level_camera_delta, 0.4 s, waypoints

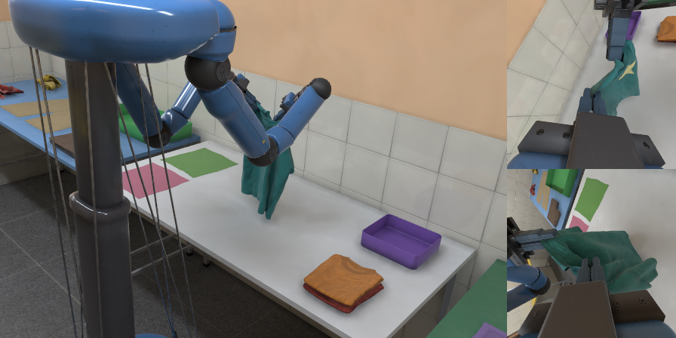R 117 556 1713, -56 67 49, 79 61 7, 7. L 34 526 1784, 75 66 5, -39 50 -77, 6. Base. Camera 953, 2 40 91, 100 -5 0

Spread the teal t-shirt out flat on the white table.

R493493506 L499466503522491508498 B500500500
